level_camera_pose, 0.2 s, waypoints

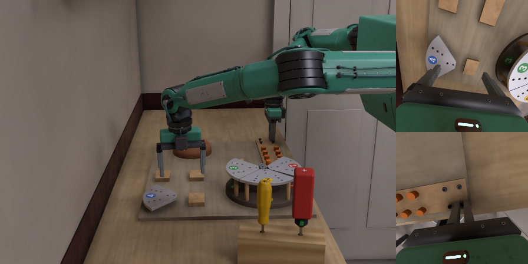R 265 600 1684, -1 100 -1, 0 1 100, 10. L -56 532 1227, 2 100 -1, 100 -2 8, 104. Base. Camera 635, -1 32 95, 100 2 0
R566650671499600499500501600010 L486633557502600499600498508104 B500500500

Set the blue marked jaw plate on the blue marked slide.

R566650671499600499500501600000 L474638555501600499600499501104
